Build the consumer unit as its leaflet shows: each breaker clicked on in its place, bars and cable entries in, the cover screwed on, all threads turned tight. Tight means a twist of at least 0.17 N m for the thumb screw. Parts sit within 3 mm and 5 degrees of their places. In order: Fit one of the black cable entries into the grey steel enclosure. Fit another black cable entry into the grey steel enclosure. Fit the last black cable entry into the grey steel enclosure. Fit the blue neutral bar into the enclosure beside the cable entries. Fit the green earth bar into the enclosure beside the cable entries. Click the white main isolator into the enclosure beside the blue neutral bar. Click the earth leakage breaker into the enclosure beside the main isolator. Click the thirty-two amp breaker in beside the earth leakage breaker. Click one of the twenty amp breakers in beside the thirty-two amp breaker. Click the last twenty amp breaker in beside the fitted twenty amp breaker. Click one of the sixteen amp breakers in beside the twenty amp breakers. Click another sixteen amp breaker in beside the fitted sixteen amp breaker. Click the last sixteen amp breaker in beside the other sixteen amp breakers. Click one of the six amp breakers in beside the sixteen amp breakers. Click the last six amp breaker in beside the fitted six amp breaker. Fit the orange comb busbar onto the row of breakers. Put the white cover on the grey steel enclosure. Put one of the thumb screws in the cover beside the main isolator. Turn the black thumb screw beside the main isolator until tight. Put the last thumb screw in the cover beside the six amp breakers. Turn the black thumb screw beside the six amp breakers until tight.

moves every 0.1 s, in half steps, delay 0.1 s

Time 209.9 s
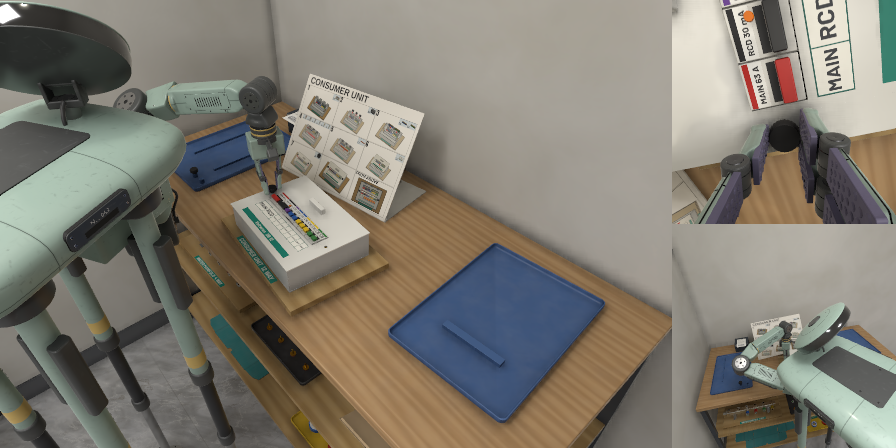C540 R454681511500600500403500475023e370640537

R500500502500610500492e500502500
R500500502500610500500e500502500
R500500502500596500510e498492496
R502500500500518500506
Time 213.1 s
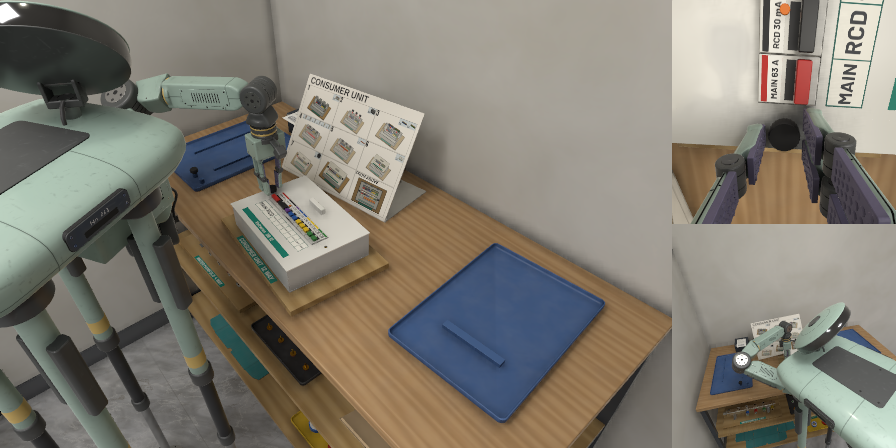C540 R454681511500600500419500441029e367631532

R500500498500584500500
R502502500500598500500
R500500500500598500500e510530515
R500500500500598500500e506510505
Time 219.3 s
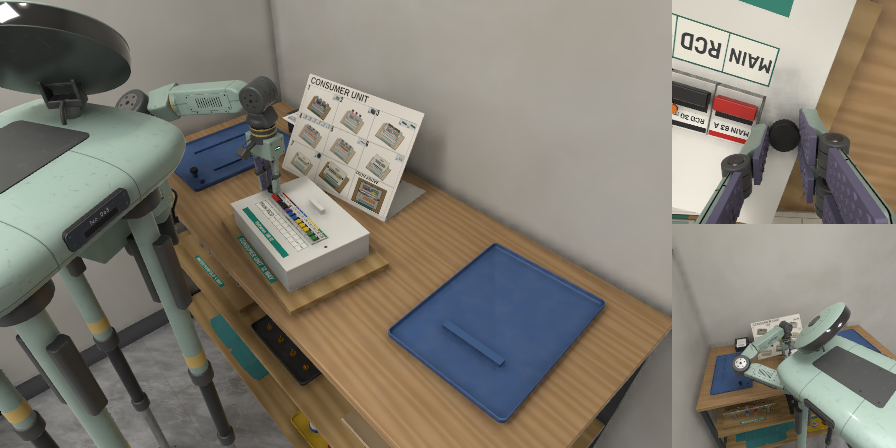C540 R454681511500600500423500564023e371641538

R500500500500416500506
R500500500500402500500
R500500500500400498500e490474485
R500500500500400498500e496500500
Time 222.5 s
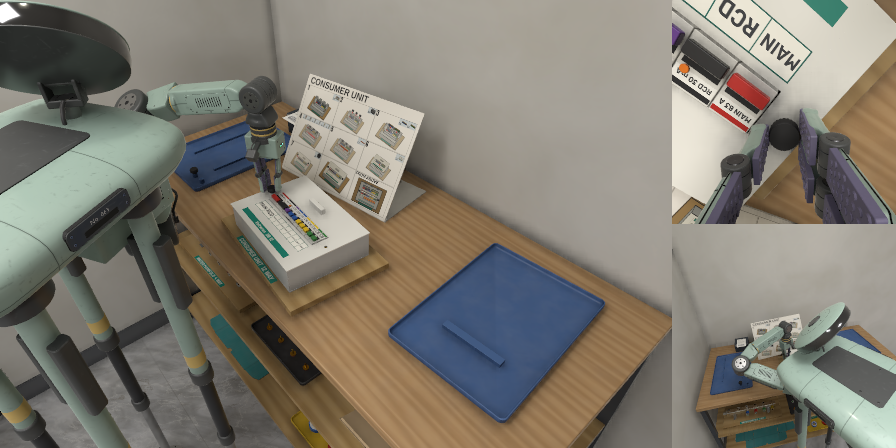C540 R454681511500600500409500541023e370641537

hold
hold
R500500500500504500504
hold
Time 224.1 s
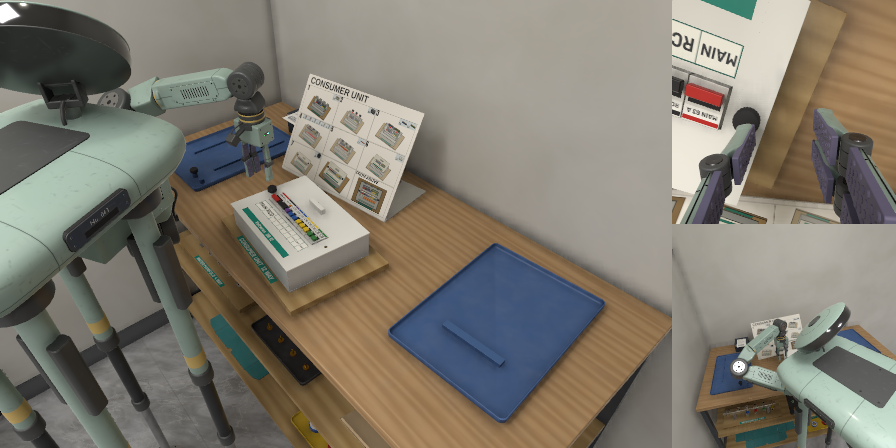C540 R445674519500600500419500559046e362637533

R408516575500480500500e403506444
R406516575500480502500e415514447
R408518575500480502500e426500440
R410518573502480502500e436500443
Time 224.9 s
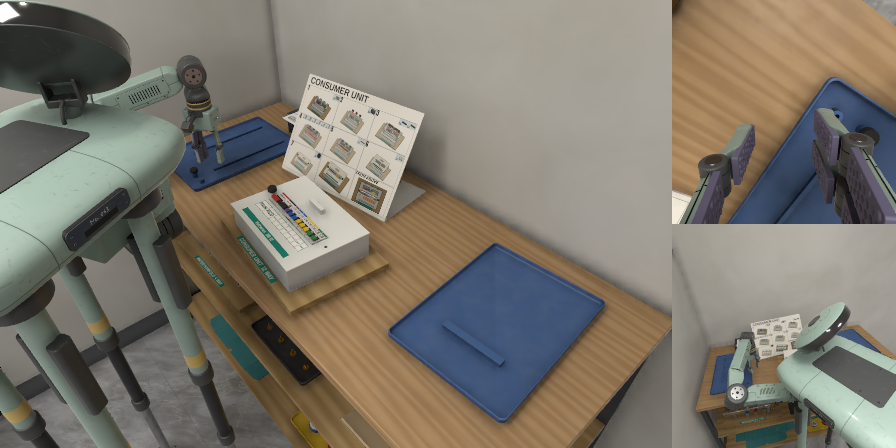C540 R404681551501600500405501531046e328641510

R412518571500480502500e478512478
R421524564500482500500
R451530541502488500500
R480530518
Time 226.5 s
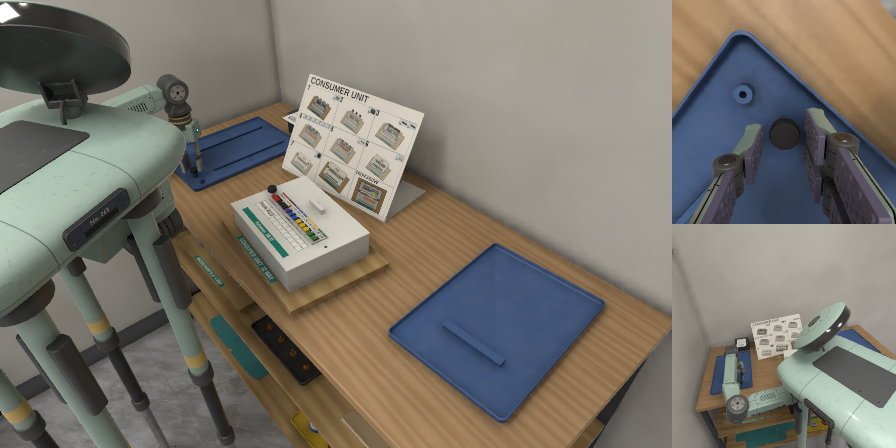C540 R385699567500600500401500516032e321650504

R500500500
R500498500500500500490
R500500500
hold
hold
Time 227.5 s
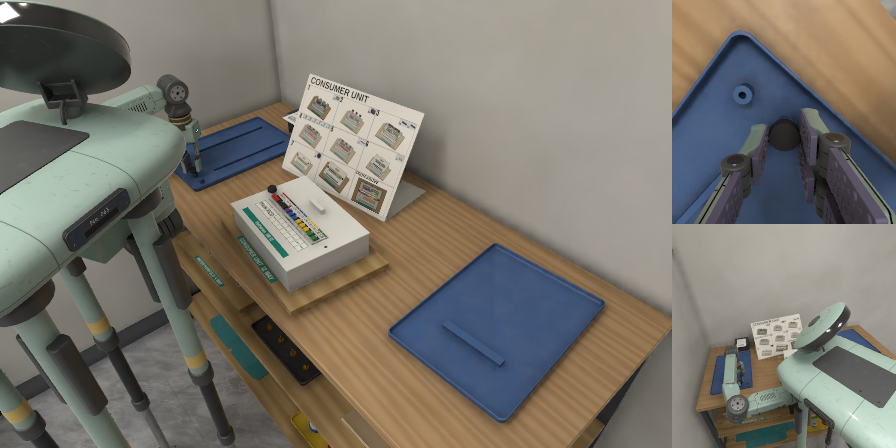C540 R385698567500600500401500516023e321650504

R511404487500496500500
R539420458500480500500
R568452429500462500500e517444490
R583476414500454500500e521442490
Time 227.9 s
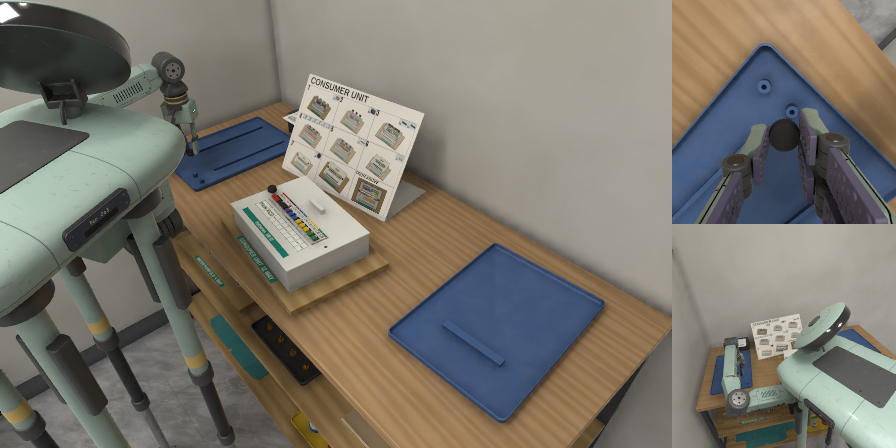C540 R389681562500600500400500510023e323641504

R588486407498452500500e523450496
R586492407498452498500e523478514
R586494409498452498500e527494531
R586494409496452498500e538496542
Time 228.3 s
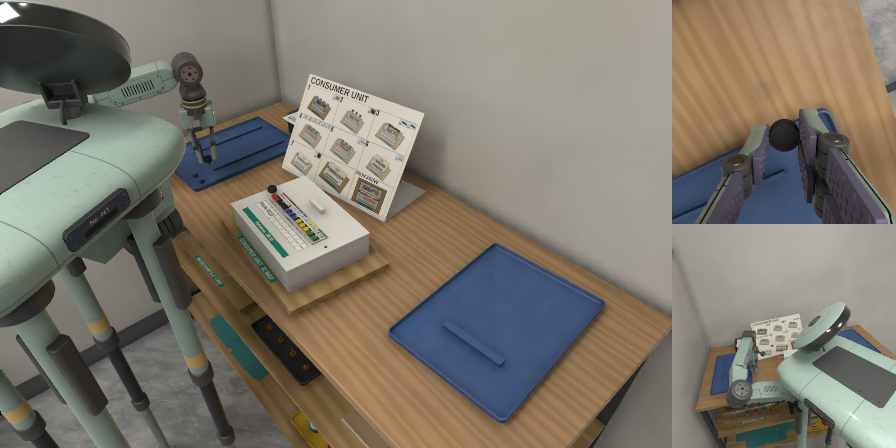C540 R408677543499600501403500475022e328631503

R588492407498452500500e547494551
R588492405498452500500e560492557
R588492405498452498500e572496564
R588492409498452498500e587506574
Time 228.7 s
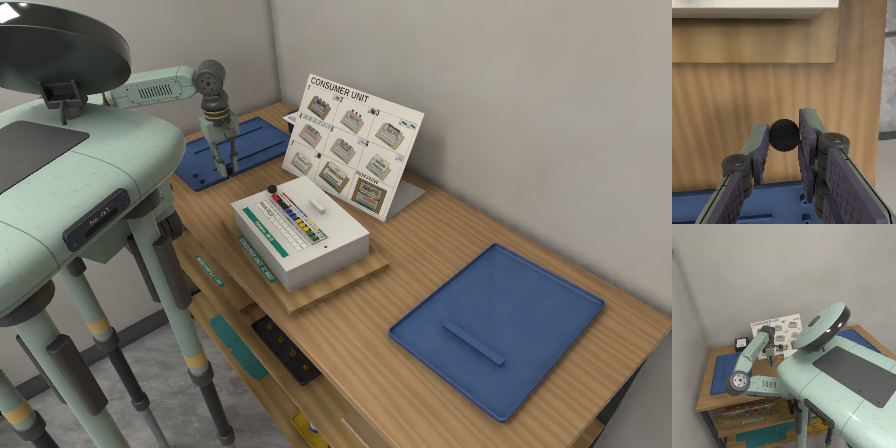C540 R426675523499600501418500442022e338628513

R588492407498452498500e604496567
R588492405498452498500e616494561
R590492405498450498500e633496556
R588492409498452500500e644502547
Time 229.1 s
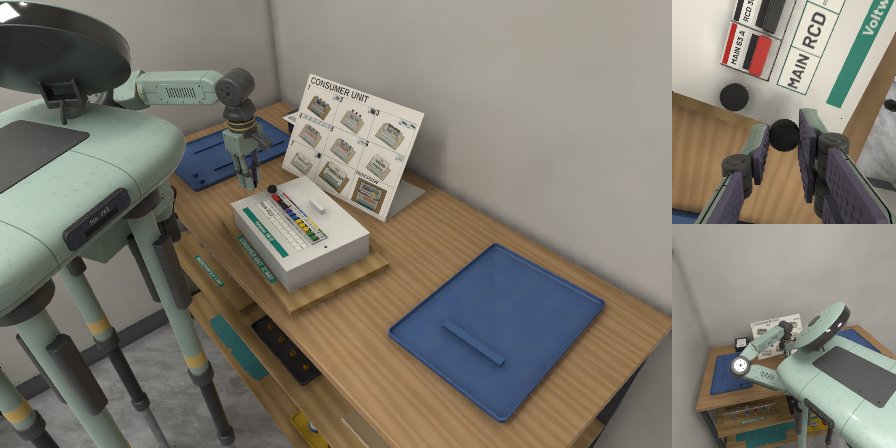C540 R445673503500600501444500417022e360627527

R588492405498452500500e657506537
R588492405500452498500e662512523
R588490407500452498500e656506504
R588492409498452498500e650506486
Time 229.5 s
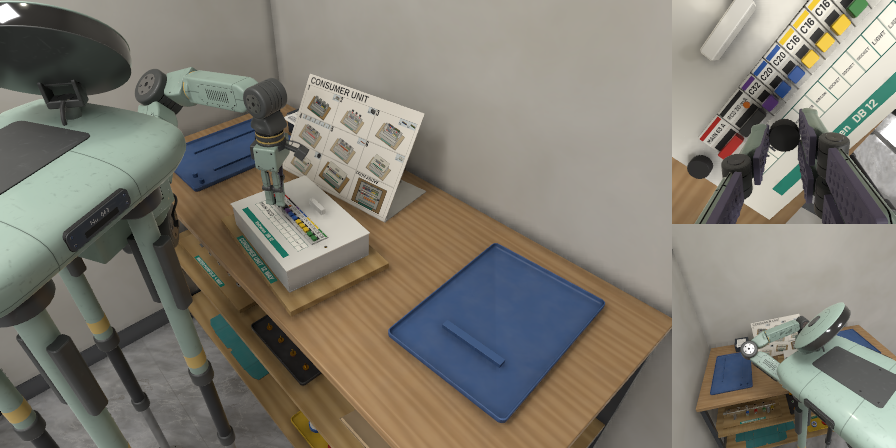C540 R464671483499600501477501403022e394627535

R588492407498452498500e644500469
R586494409498452498500e633500458
R577498418500456498500e617508456
R552512445500472498500e583526473
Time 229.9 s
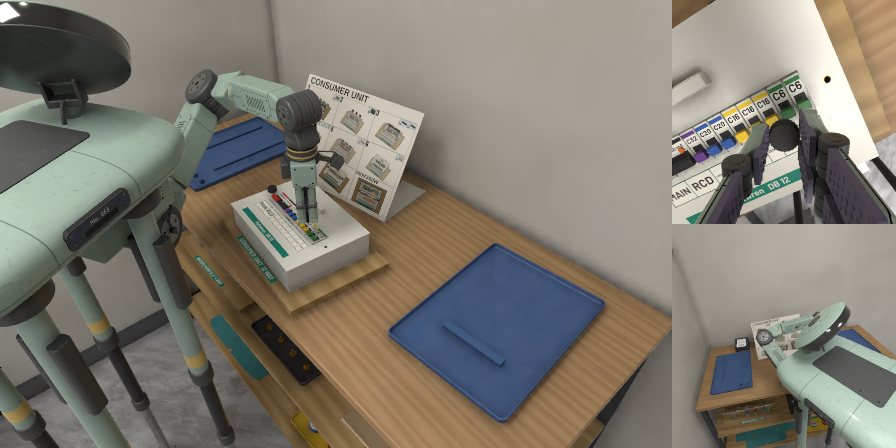C540 R483669463499600500513500401022e425627529

R527526473498486498500e541526490
R511520493e514516499
R502508498
hold
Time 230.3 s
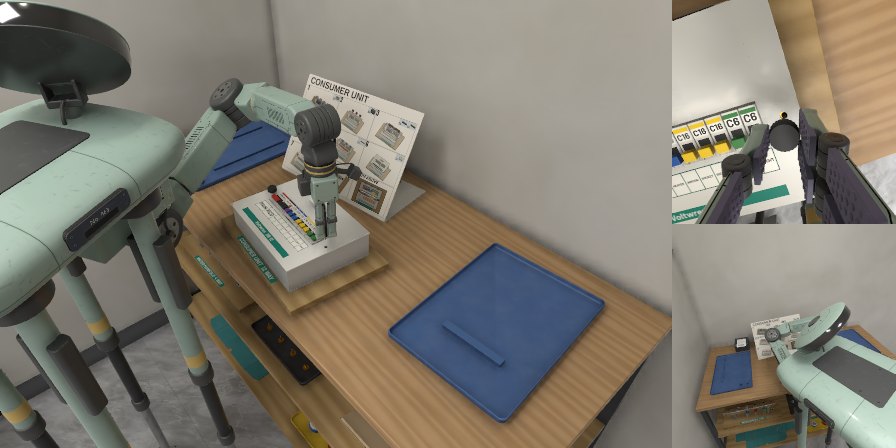C540 R491672455500600500527500404022e437631525

hold
R500510502
R500518502
R500522500
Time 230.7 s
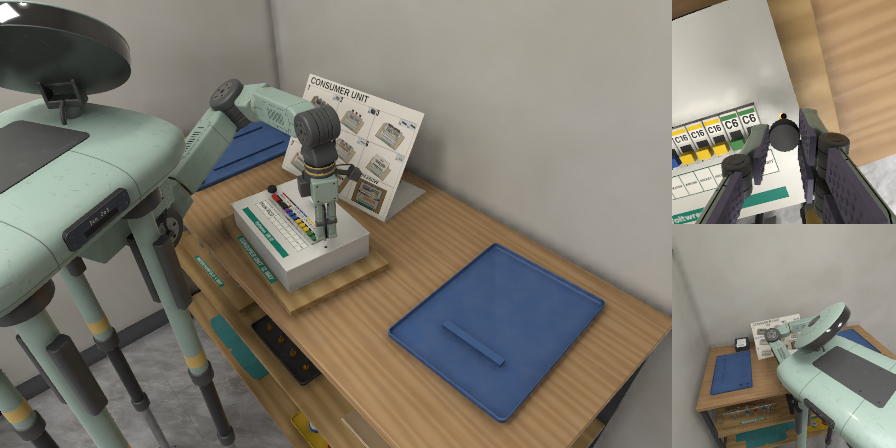C540 R490673455500600500526500404022e436631525

R500520500
R500516500
R500514500
R500512500
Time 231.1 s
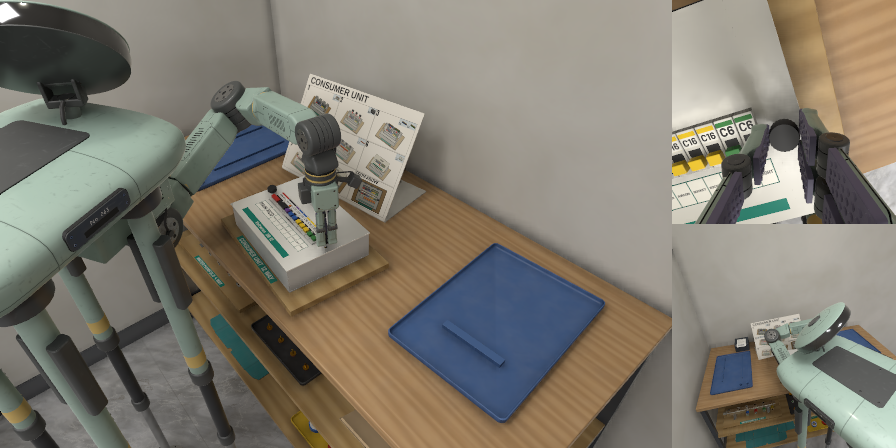C540 R490678455500600500526500404022e437633526

R502510500
R500508500
R500506500
hold
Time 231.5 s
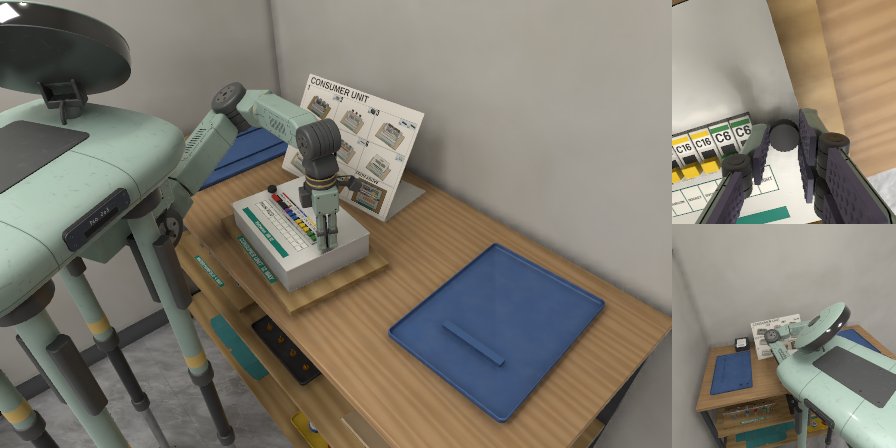C540 R491680455500600500526500404023e437634526

hold
R500502500500542500504
R500502500500584500500
R500502500500596500500
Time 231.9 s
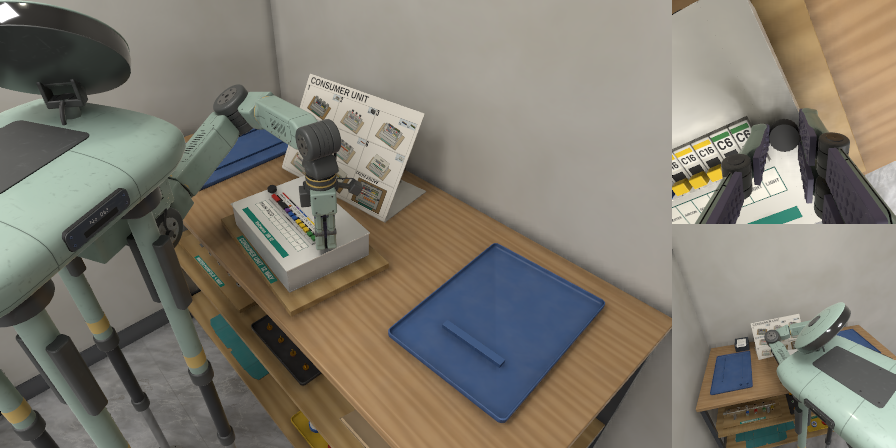C540 R491680455500600500505500400023e438635526

R500502500500598500500e512522501
R500502500500600500500e508516501
R500502502500602500500e500500500
R500502502500602500500e498496500
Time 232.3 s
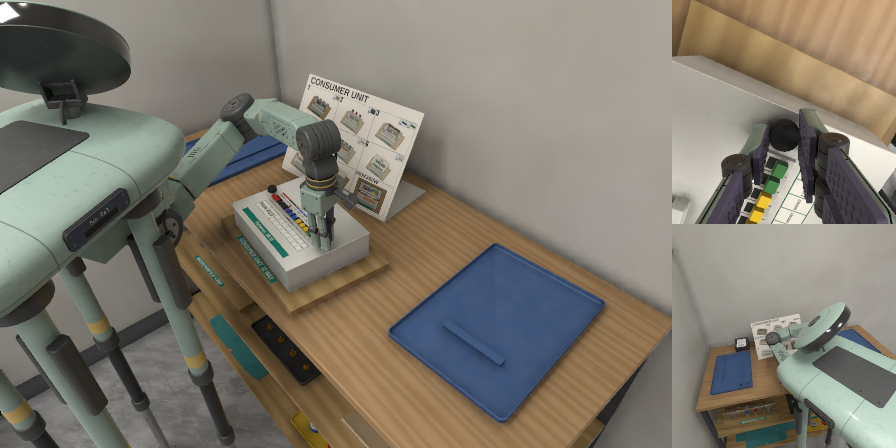C540 R491680455500600500437500423023e441641527

R500502502500584500510e492486499
R500502502500512500506
R500502502502434500500
R498500500500398500500e479456492
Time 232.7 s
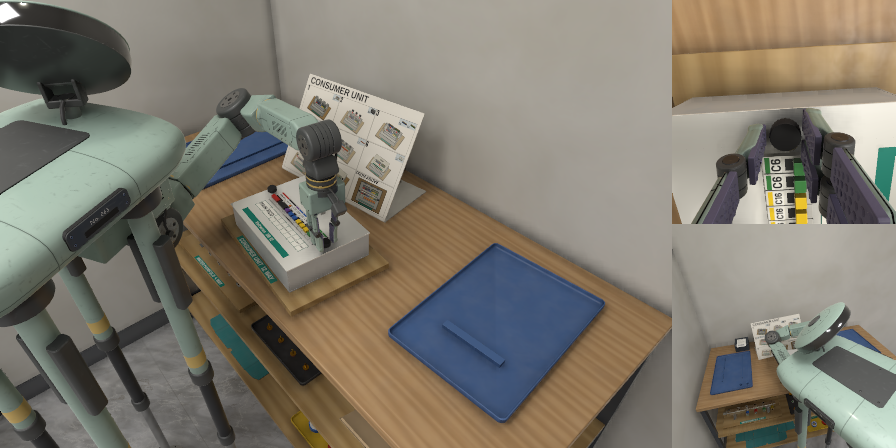C540 R491680455500600500416500445032e439638527

R500500500500388500500e486476497
R500500500500388500500e498498500
R500500500500388500500e498496498
R500498500500390500500e500500500
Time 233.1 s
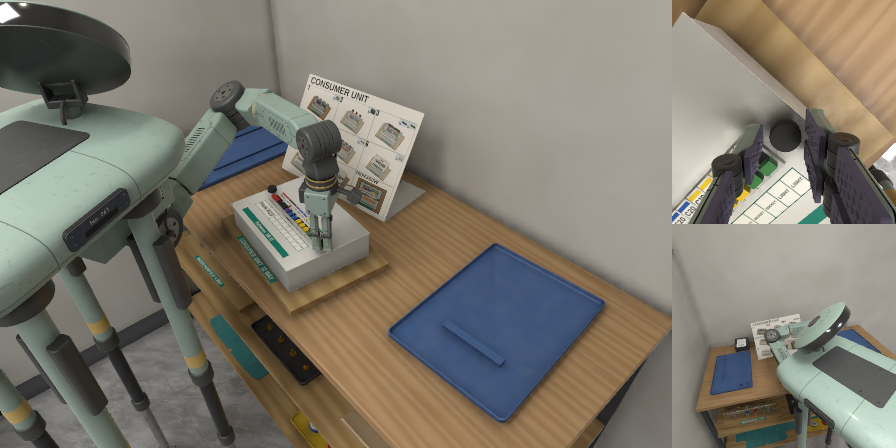C540 R490680455500600500484500401031e436633526

R500500500500404500488e498496500
R500500500500482500500
R500500500500564500500
R500500500500604500500
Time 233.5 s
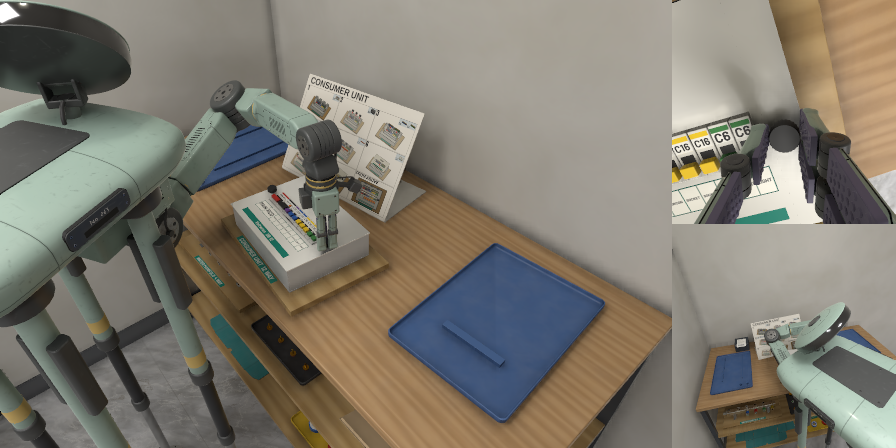C540 R491680455500600500520500402023e436633526

R500500500500610500500
R500500500500612500492e512524503
R500500500500612500500e500500500
R500500502500610500504e500502500
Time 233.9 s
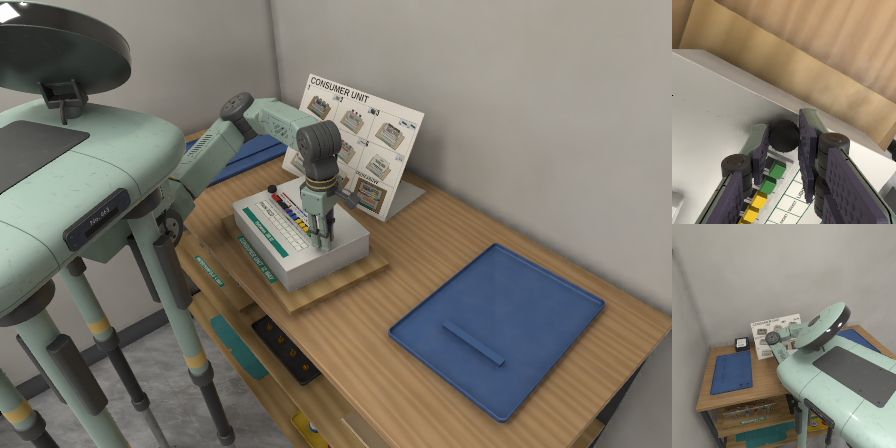C540 R491680455500600500442500419023e440640527

R500500502500596500510e500506502
R500500502500518500506
R500500500500438500500
R500498498500396500500
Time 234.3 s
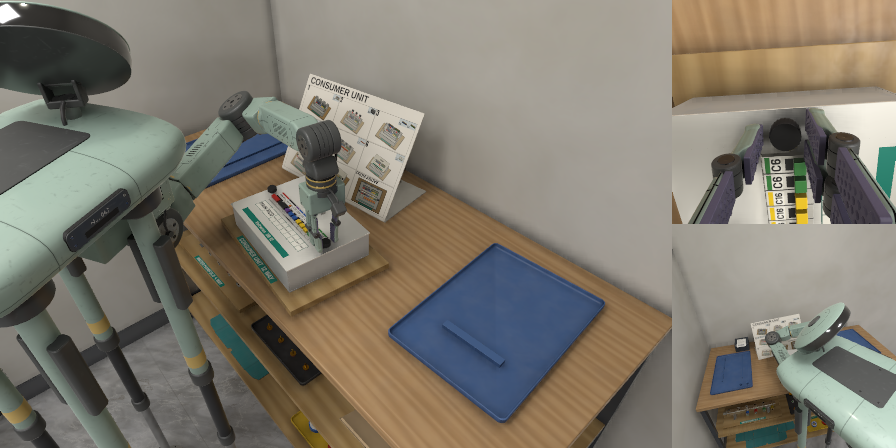C540 R491681455500600500416500446031e440640527

R498498500500386500500e481460494
R500500500500388500500e488478497
R500502500500390500500e498498500
R500500500500390500500e504510502
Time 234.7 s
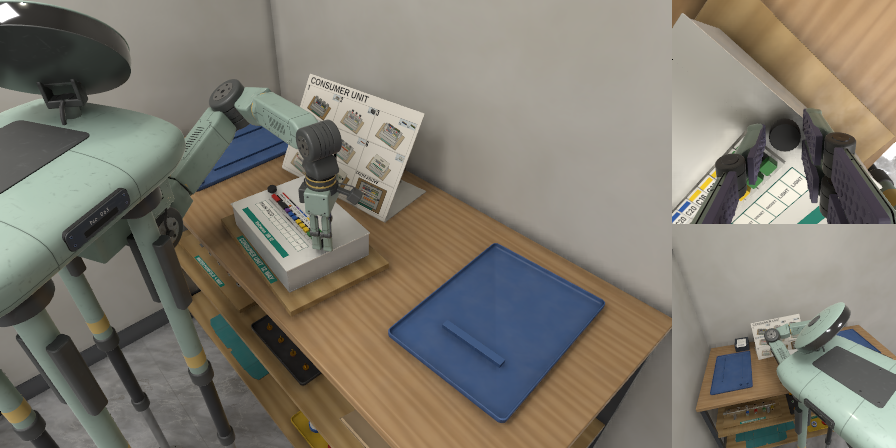C540 R491680455500600500484500401029e436632526

R500500500500404500488e504508502
R500500500500482500500
R500500500500566500500
R500500500500602500500e525552507
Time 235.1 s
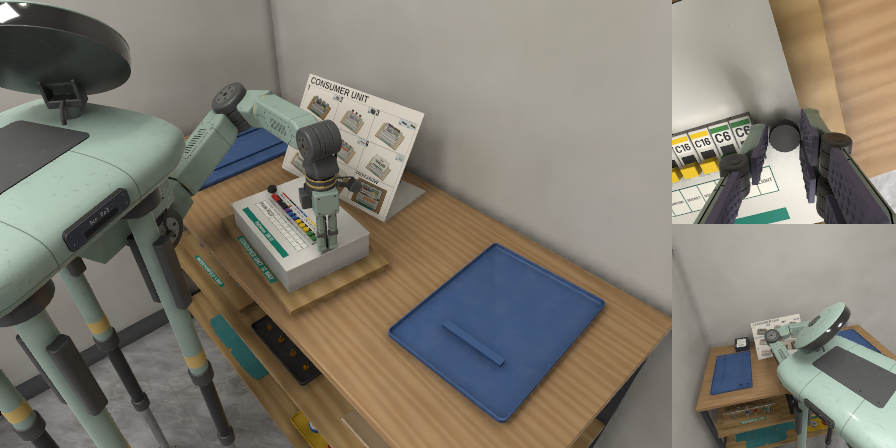C540 R491680455500600500520500402024e437634526

R500500500500612500500e518536504
R500500500500612500500e508516503
R500500502500608500492e498498502
R500500502500608500500e498500502
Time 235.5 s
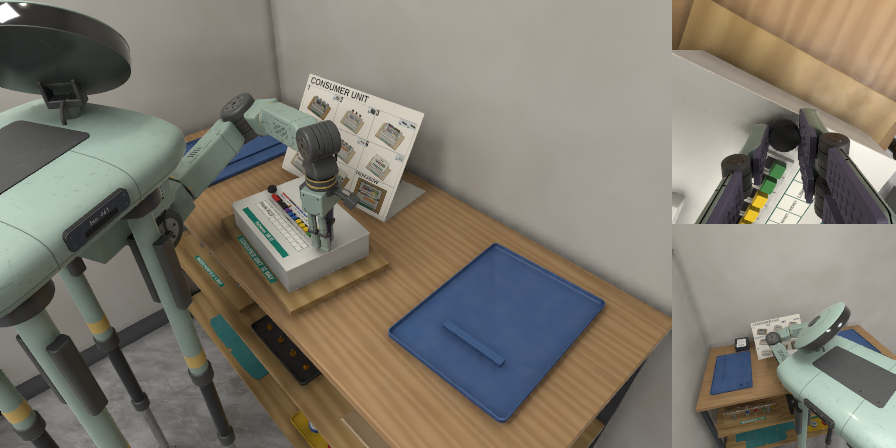C540 R491680455500600500441500419023e441641527

R500500502500596500510e494490499
R500500502500520500506
R500500502500436500500
R500500500500396500500
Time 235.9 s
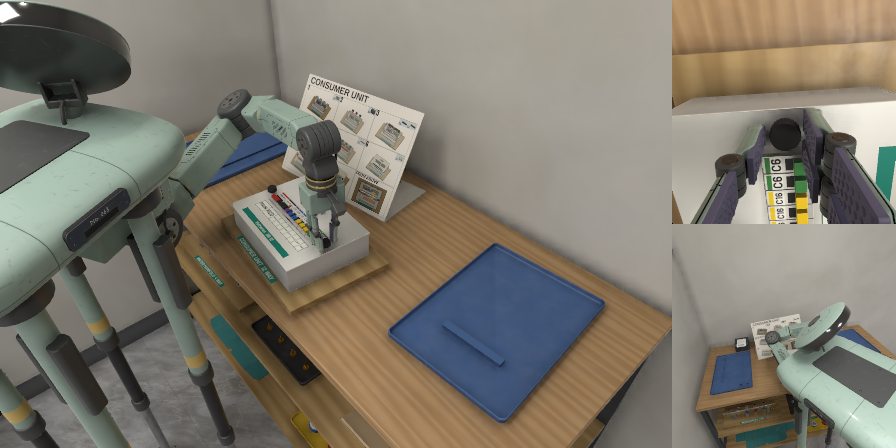C540 R491680455500600500416500445029e439638527

R500500498500388500500e485470494
R500498500500390500500e500500500
R500500500500390500500e500502502
R500500500500390500500e500504502
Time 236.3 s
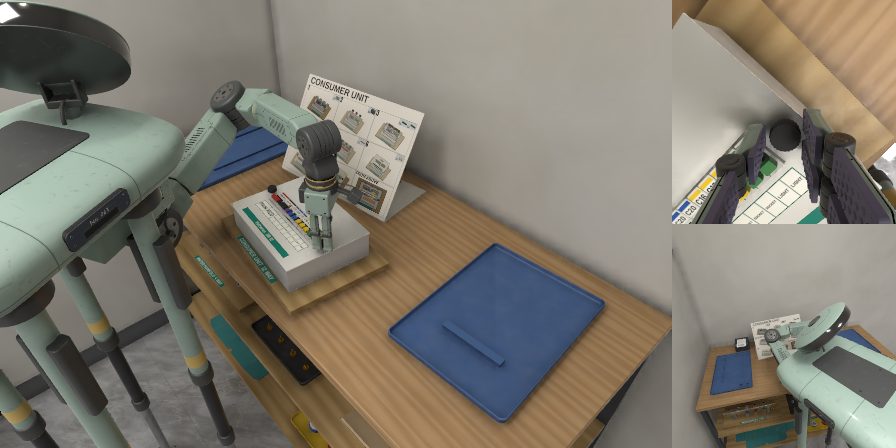C540 R491680455500600500483500401029e436633526

R500500500500402500488e498496500
R500500500500478500500
R500500500500554500500
R500500500500592500500
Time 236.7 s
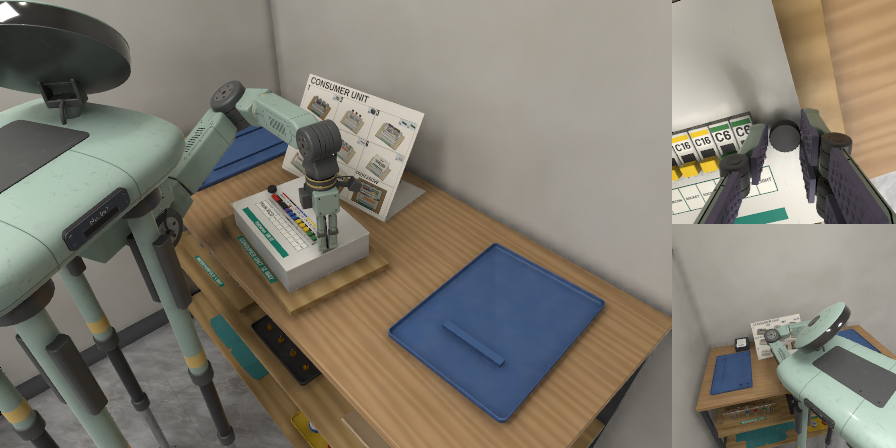C540 R491680455500600500522500403024e436633526

R500500500500600500500
R500500500500600500500e510522503
R500500500500598500492
R500500502500596500500e500502500
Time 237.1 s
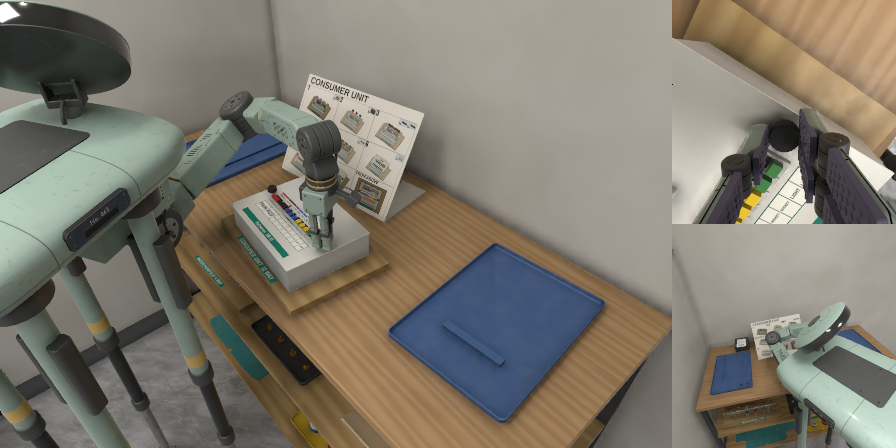C540 R491680455500600500450500413023e440640527

R500500502500592500500e498500502
R500500502500556500504
R500500502500520500500
hold
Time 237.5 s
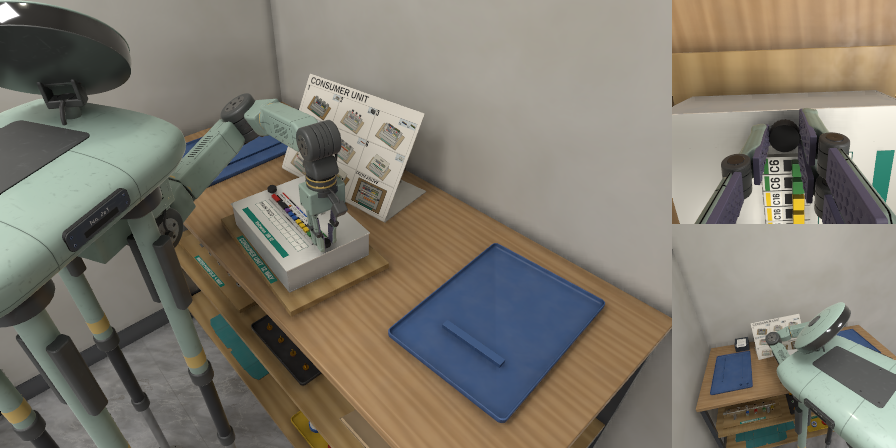C540 R491680455500600500413500450023e441641527

hold
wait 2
R500500502500458500510
R498500500500416500506
R498500500500402500500
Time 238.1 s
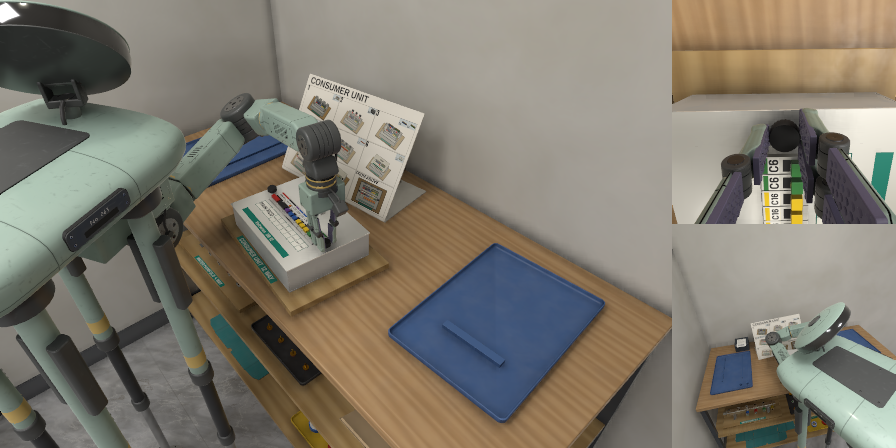C540 R491680455500600500419500441024e440640527

R500500500500402500500
R502500500500402500500e492482495
R500500500500400500500e500500500
R500500500500400500500e504506500
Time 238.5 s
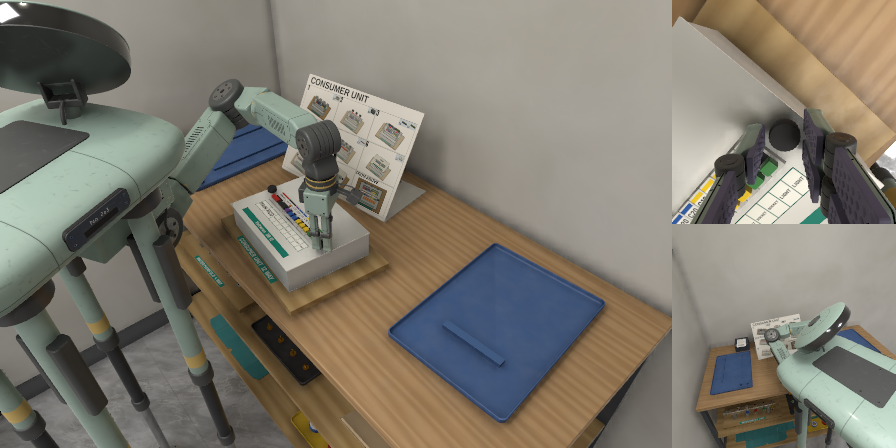C540 R490680455500600500481500402029e436632526

R500500500500416500488
R500500500500490500500
R500500500500568500500e517536508
R500500500500604500500
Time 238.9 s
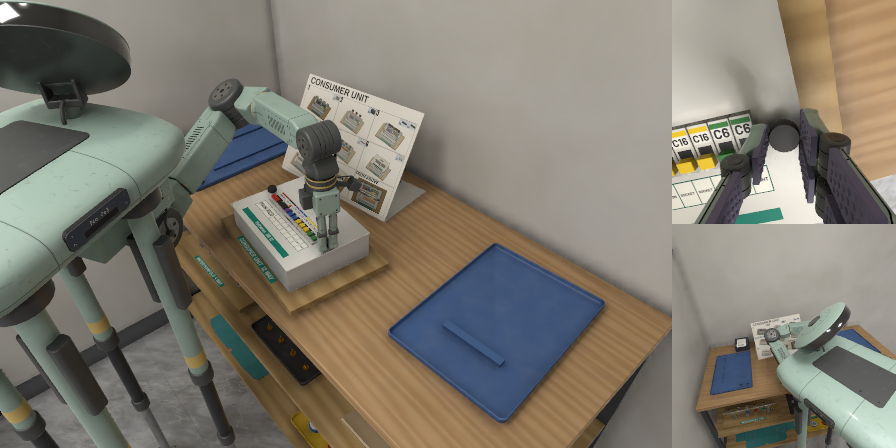C540 R491680455500600500528500404024e436632526

R500500500500610500500
R500500500500612500492e510520503
R500500500500610500500e504508500
R500500500500610500500e500502500
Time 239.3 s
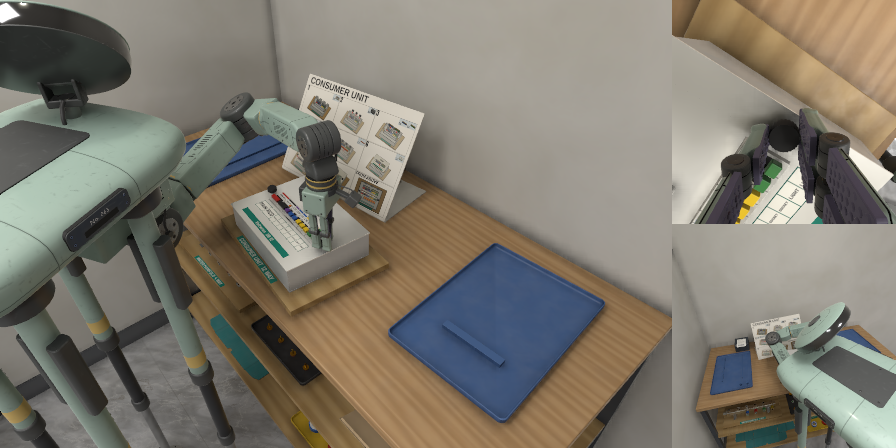C540 R491680455500600500450500413023e440640527

R500500500500594502510e498496500
R500500500500518500506
R500500500500436500500
R498498502500398500500
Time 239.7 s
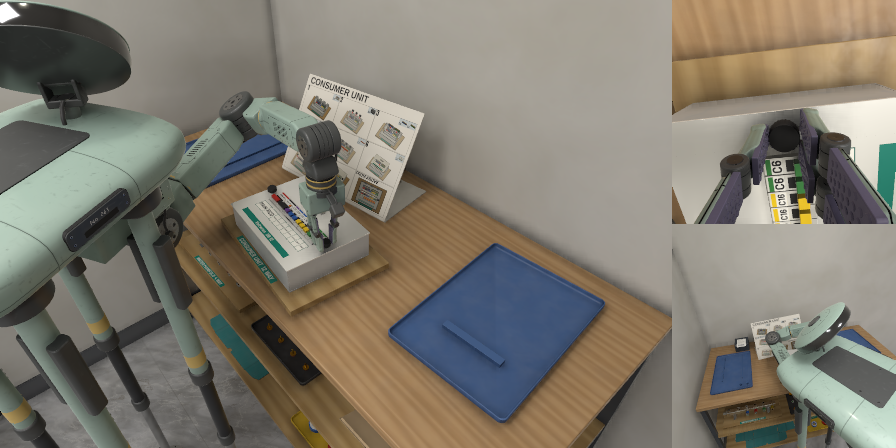C540 R491680455500600500413500451026e440639527

R500498500500390500500e484472496
R500500500500390500500e494488497
R500502500498390500500e498498500
R500500500500390500500e500502502
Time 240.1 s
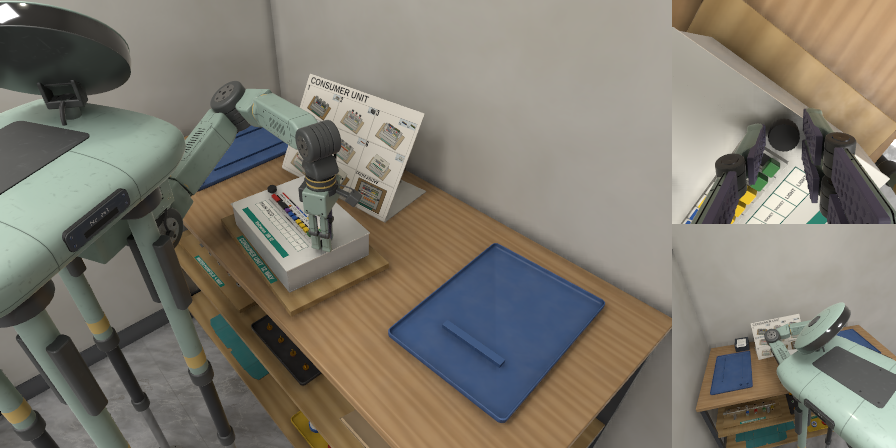C540 R491680455500600500474500403029e436632526

R500500500500406500488e502504500
R500500500500480500500
R500500500500566500500
R500500500500604500500
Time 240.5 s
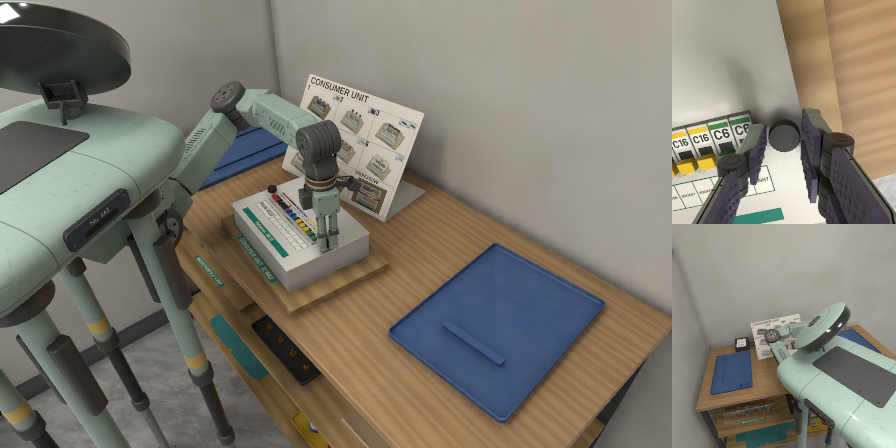C540 R490680455500600500527500404024e437634526

R500500500500612500500e518534504
R500500500500608500492e510518501
R500500500500610500500e500500500
R500500500500610500500e500500500
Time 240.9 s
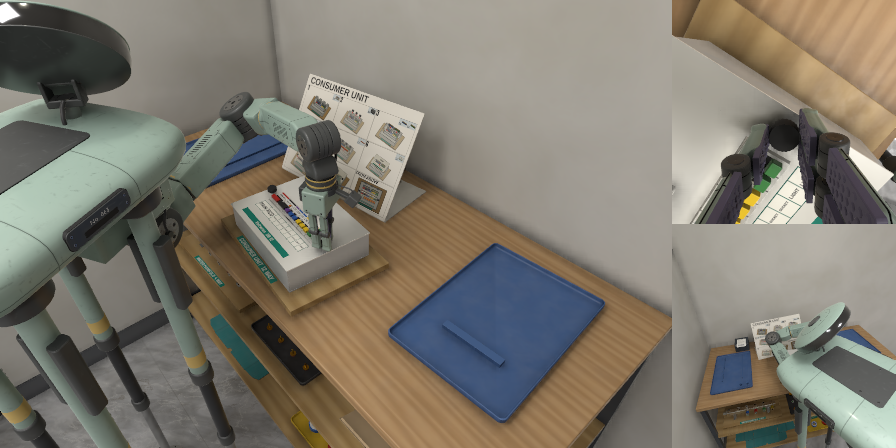C540 R491680455500600500450500413023e440641527

R500500500500594500510e496492500
R500500500500518500506
R500500500500434500500
R500498500500396500500
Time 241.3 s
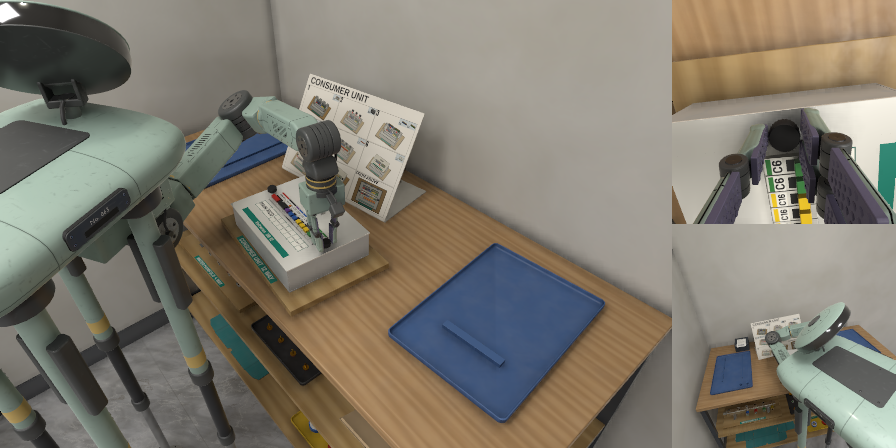C540 R491680455500600500412500452028e439638527

R500500500500390500500e486474495
R500500500500388500500e500500500
R500500500500390500500e500500500
R500500500500390500500e500502502
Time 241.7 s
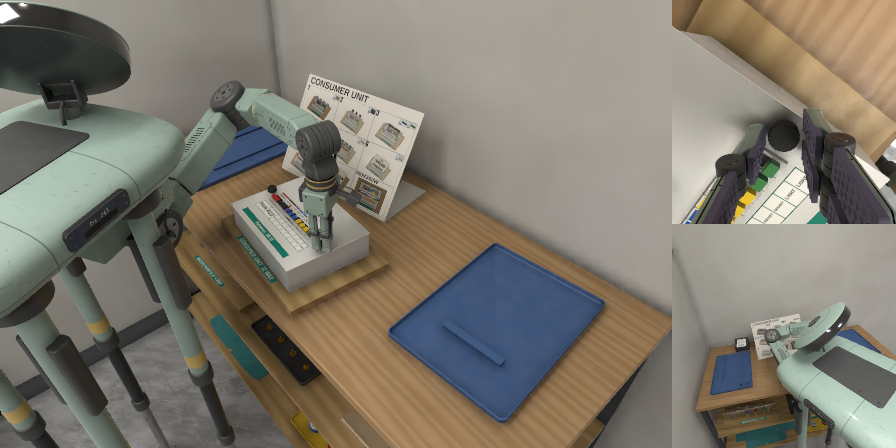C540 R491680455500600500474500403029e436633526

R500500500500404500488e498496500
R500500500500482500500
R500500500500566500500
R500500500500602500500
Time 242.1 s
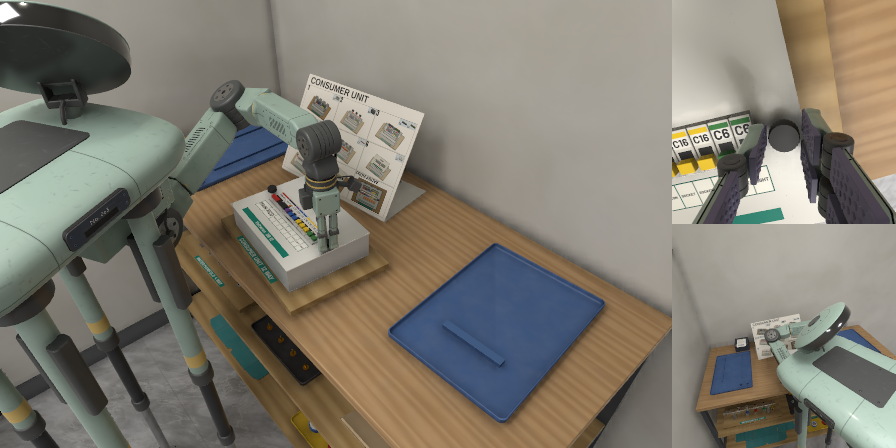C540 R491680455500600500527500404024e437633526

R500500500500610500500
R500500500500612500492e512526503
R500500500500612500500e500502500
R500500500500610500500e500500500
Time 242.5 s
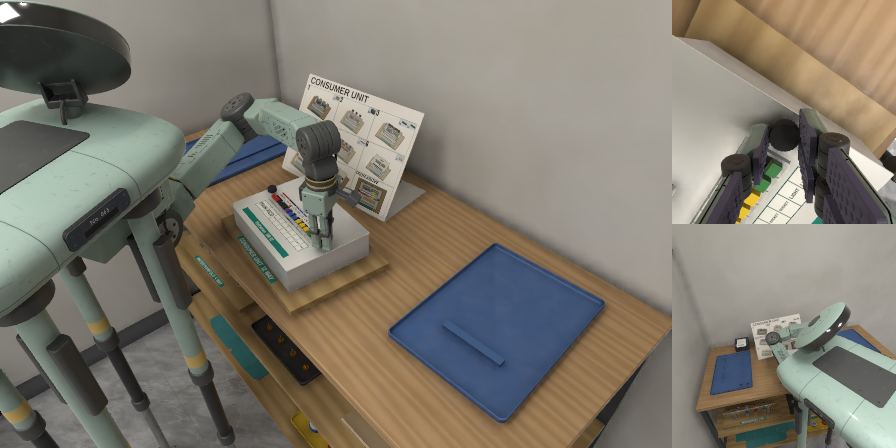C540 R491680455500600500450500414023e441641527

R500500500500596502510e494488499
R500500500500524502506e482466498
R500500500500444500500
R500500500500406500500e481462494
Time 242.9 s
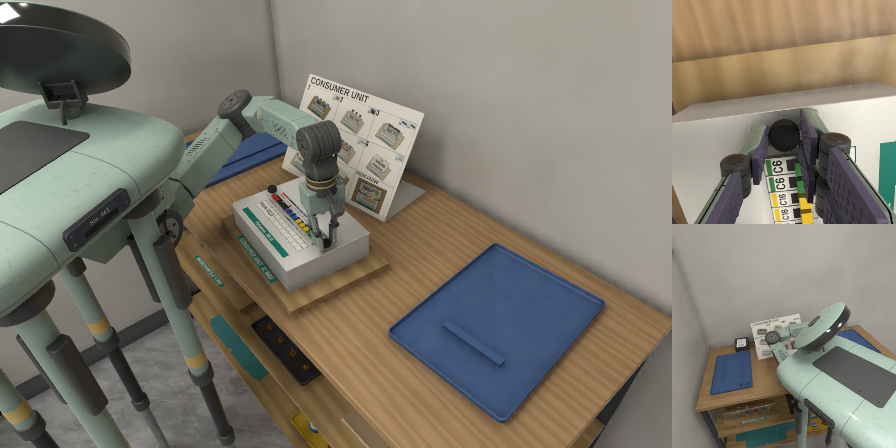C540 R491680455500600500411500454026e439637526

R500500500500400500500e492486499
R500500500500400500500e494492499
R500500500500400500500e498498500
R500500500500398500500e502506502
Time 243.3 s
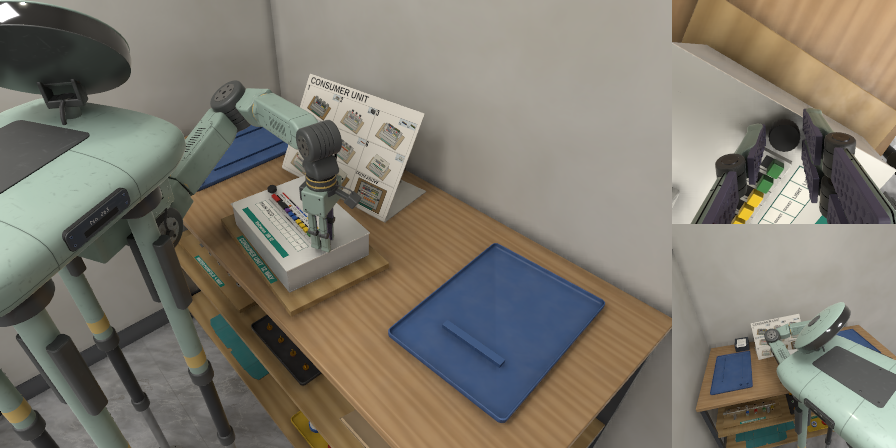C540 R491680455500600500464500407029e436632526

R500500500500406500500e502504502
R500500500500442500500
hold
hold
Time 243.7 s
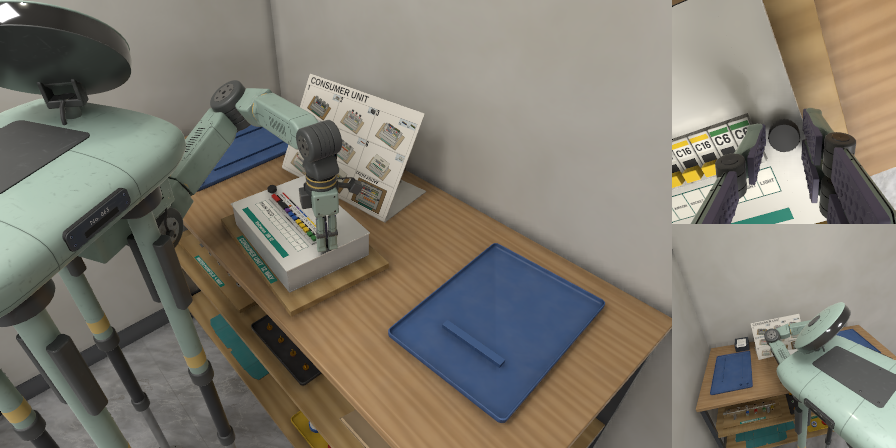C540 R491680455500600500525500403029e436632526

hold
R500500500500542500488
R500500500500584500500
R500500500500598500500e525550507
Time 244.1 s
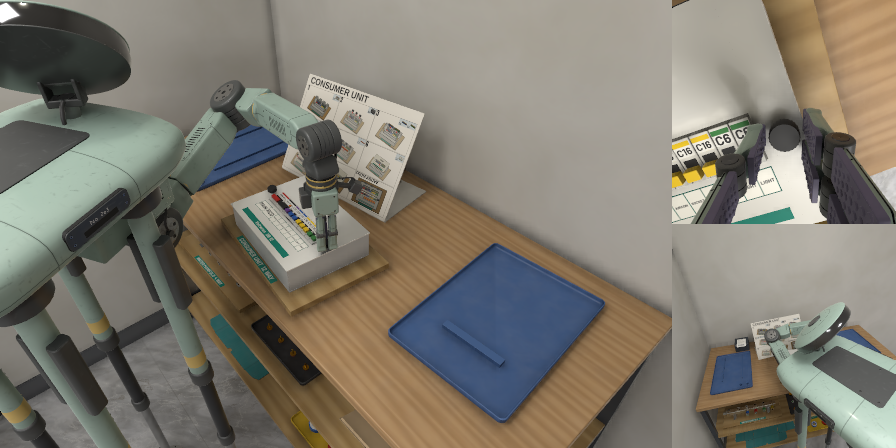C540 R491680455500600500514500401028e437633526

R500500498500598500500e522542504
R500500500500598500500e506512501
R500500500500600500492e502504500
R500500500500598500500e500500500
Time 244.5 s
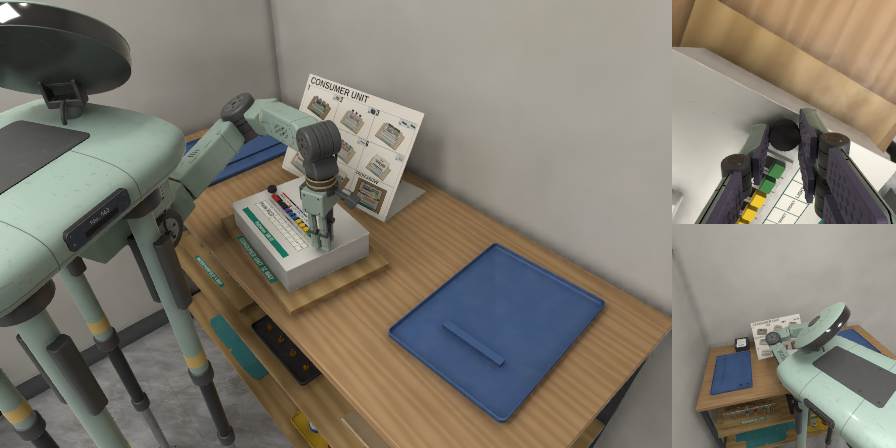C540 R491680455500600500444500417023e440641527

R500500500500584500510
R500500500500512500506
R500500500500434500500
R500500500500396500500
